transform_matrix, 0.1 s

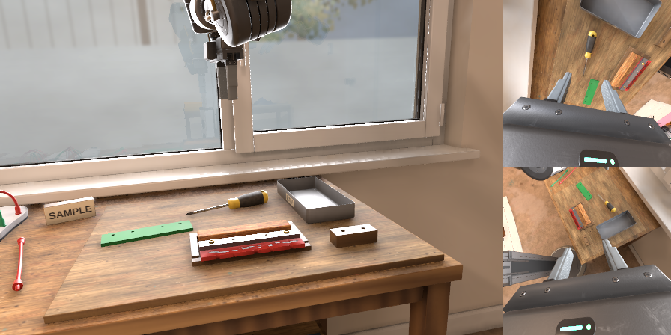R 450 -50 1199, 0 65 -76, 100 0 0, 56. L 610 348 1024, 0 0 -100, -91 -42 0, 56. Camera -227 237 1048, 97 8 -23, 7 -100 -5
right matrix: 0.001 1.000 0.000 0.450 0.763 0.000 0.646 -0.050 0.646 0.000 -0.763 1.199; gripper: 0.056
left matrix: 0.420 -0.907 0.001 0.610 -0.907 -0.420 0.000 0.348 0.001 -0.001 -1.000 1.024; gripper: 0.056

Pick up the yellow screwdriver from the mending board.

right matrix: 0.000 1.000 0.001 0.450 0.762 -0.001 0.648 -0.050 0.648 0.001 -0.762 1.198
left matrix: 0.420 -0.907 0.001 0.610 -0.907 -0.420 0.000 0.348 0.001 0.000 -1.000 1.023
